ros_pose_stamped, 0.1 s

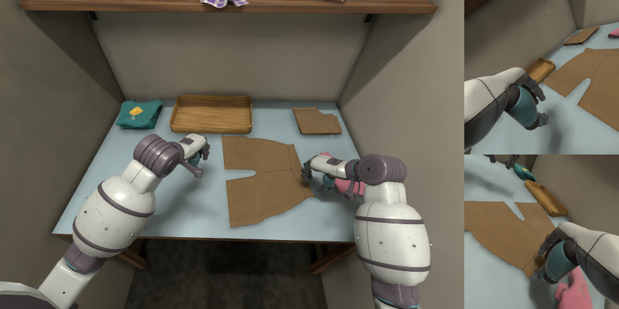R 547 -259 869, 4 3 -100, 79 61 5, 33, tips 21 31 154, 30 85 155, 6 85 154. L 559 154 937, 14 -2 -99, -96 22 -15, 33, tips 21 -31 153, 30 -85 155, 6 -85 154. Base. Camera 123 6 1529, 63 5 -78, 8 -100 0
right_pose: {position: {x: 0.5471, y: -0.2593, z: 0.8685}, orientation: {x: 0.441, y: 0.897, z: 0.022, w: 0.012}}
right_gripper: {position: 0.0331}
right_thumb: {thumb_x: 0.0208, thumb_y: 0.0312, thumb_z: 0.1535}
right_index: {index_x: 0.0297, index_y: 0.0848, index_z: 0.1546}
right_middle: {middle_x: 0.0059, middle_y: 0.0847, middle_z: 0.1545}
left_pose: {position: {x: 0.5585, y: 0.1537, z: 0.9370}, orientation: {x: -0.621, y: 0.781, z: -0.054, w: 0.049}}
left_gripper: {position: 0.0332}
left_thumb: {thumb_x: 0.0209, thumb_y: -0.0314, thumb_z: 0.1532}
left_index: {index_x: 0.0299, index_y: -0.0848, index_z: 0.1545}
left_middle: {middle_x: 0.0056, middle_y: -0.0852, middle_z: 0.1544}
base: {forward: 0.0000, left: 0.0000, turn_left: 0.000}

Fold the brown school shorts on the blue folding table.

right_pose: {position: {x: 0.5470, y: -0.2592, z: 0.8633}, orientation: {x: 0.441, y: 0.897, z: 0.022, w: 0.012}}
right_gripper: {position: 0.0336}
right_thumb: {thumb_x: 0.0209, thumb_y: 0.0311, thumb_z: 0.1535}
right_index: {index_x: 0.0296, index_y: 0.0844, index_z: 0.1546}
right_middle: {middle_x: 0.0059, middle_y: 0.0850, middle_z: 0.1544}
left_pose: {position: {x: 0.5312, y: 0.1258, z: 0.9298}, orientation: {x: -0.597, y: 0.800, z: -0.051, w: 0.040}}
left_gripper: {position: 0.0333}
left_thumb: {thumb_x: 0.0211, thumb_y: -0.0319, thumb_z: 0.1532}
left_index: {index_x: 0.0299, index_y: -0.0849, index_z: 0.1545}
left_middle: {middle_x: 0.0056, middle_y: -0.0847, middle_z: 0.1543}
base: {forward: 0.0002, left: 0.0001, turn_left: 0.000}
